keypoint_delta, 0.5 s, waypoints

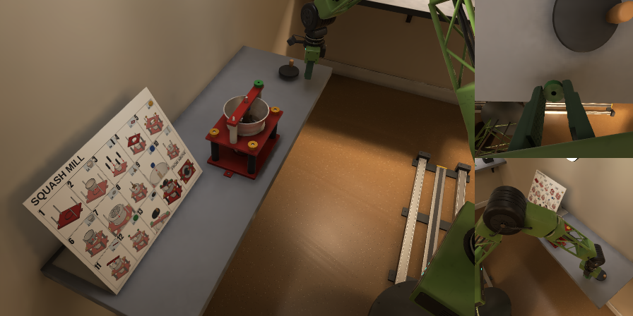R 272 811 1212, 0 100 0, 16 0 99, 25. Base. Camera 855, 1 72 70, 100 -1 0

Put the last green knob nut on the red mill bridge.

R442408408514500527483500474 B500500500
